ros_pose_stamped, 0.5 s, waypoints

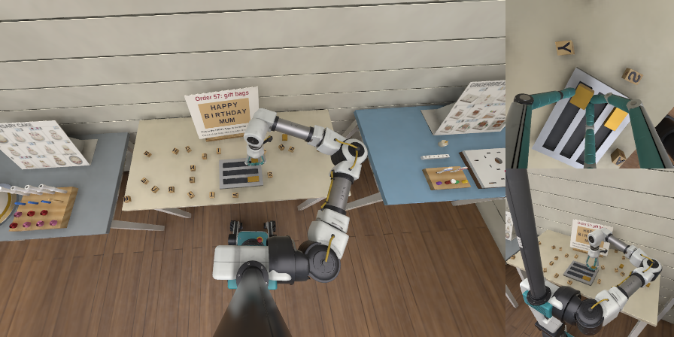R 480 -8 58, 0 0 -100, -99 -10 0, 19, tips 0 -35 201, 6 3 199, -5 4 200. Base. Camera 119 -4 918, 36 1 -93, 1 -100 0
pose: {position: {x: 0.4801, y: -0.0084, z: 0.0584}, orientation: {x: 0.742, y: -0.670, z: -0.001, w: 0.000}}
gripper: {position: 0.0192}
thumb: {thumb_x: 0.0000, thumb_y: -0.0347, thumb_z: 0.2009}
index: {index_x: 0.0062, index_y: 0.0032, index_z: 0.1994}
middle: {middle_x: -0.0052, middle_y: 0.0035, middle_z: 0.1996}
base: {forward: 0.0000, left: 0.0000, turn_left: 0.000}

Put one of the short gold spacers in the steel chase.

pose: {position: {x: 0.4802, y: -0.0033, z: 0.0509}, orientation: {x: 0.738, y: -0.675, z: -0.001, w: -0.002}}
gripper: {position: 0.0043}
thumb: {thumb_x: 0.0000, thumb_y: -0.0217, thumb_z: 0.1986}
index: {index_x: 0.0022, index_y: -0.0061, index_z: 0.1961}
middle: {middle_x: -0.0010, middle_y: -0.0060, middle_z: 0.1963}
base: {forward: 0.0000, left: -0.0001, turn_left: 0.000}
